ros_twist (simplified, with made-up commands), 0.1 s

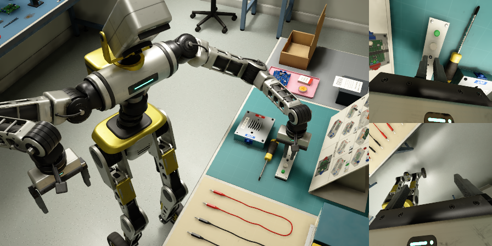R 310 -394 1199, 0 0 -100, 0 -100 0, 110. L 480 362 902, 0 0 -100, -92 -40 0, 15. Base. Camera 936 -515 2005, -54 45 -71, 65 76 -2

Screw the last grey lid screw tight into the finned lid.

right_twist: {linear: {x: 0.000, y: 0.000, z: 0.000}, angular: {x: 0.00, y: 0.00, z: 0.00}}
right_gripper: {position: 0.110}
left_twist: {linear: {x: -0.001, y: 0.004, z: -0.048}, angular: {x: 0.00, y: 0.00, z: 0.00}}
left_gripper: {position: 0.015}
cmd_vel: {linear: {x: 0.000, y: 0.000}, angular: {z: 0.00}}
